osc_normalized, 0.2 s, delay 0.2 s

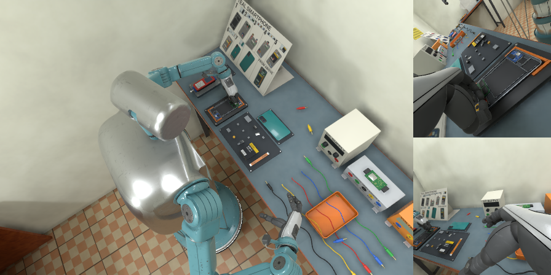R 267 -325 226, 0 82 -57, 100 0 0, 96, tips 15 -12 123, 21 106 124, 4 106 125. L 453 260 12, 1 -1 -100, 0 100 -1, 0, tips 18 -38 105, 19 -55 106, 6 -43 74. Base. Camera 98 -472 1224, 10 46 -88, 84 -52 -17

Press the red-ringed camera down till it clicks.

[0.000, 0.000, 0.000, 0.000, 0.000, 0.000, -1.00, 0.000, 0.000, 0.000, 0.000, 0.000, 0.000, 0.000, 0.000, 0.000, -0.001, 0.002, 0.040, 0.000, 0.000, 0.000, 1.00, 0.000, 0.000, 0.000, 0.000, 0.000, 0.000, 0.000, -0.001, -0.009, 0.000, 0.000, 0.000]
